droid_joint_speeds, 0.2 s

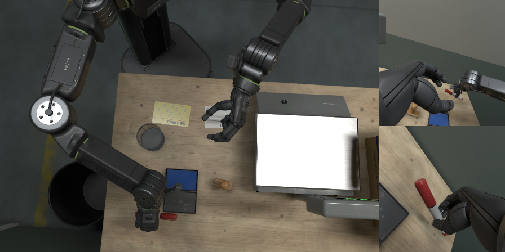R joints 96 62 -105 80 -121 73 -117, 580 -484 93, -15 -11 -98, 76 -65 -4, 12, tips 13 28 104, 17 53 105, 3 52 105, -10 47 102, -23 49 92. L joints 84 10 -67 89 -108 42 -105, 512 -205 321, -26 -82 -50, -92 37 -13, 36, tips 12 -15 104, 20 -63 105, 6 -63 105, -9 -34 56, -18 -33 50. Torso joints 745. Camera 565 -316 1052, -12 10 -99, 66 75 0

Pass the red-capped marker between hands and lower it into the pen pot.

[0.06, 0.45, 0.23, 0.61, 0.30, -0.31, 0.04, 1.00, 0.000, 0.000, 0.000, 0.000, 0.000, 0.000, 0.000, 0.000, 0.000, 0.000, 0.000, 0.000, 0.000, 0.000, 0.000, 0.00, 0.00, 0.00, 0.00, 0.00, 0.00, 0.00, 0.55, 0.000, 0.000, 0.000, 0.000, 0.000, 0.000, 0.000, 0.000, 0.000, 0.000, 0.000, 0.000, 0.000, 0.000, 0.000, 0.000]
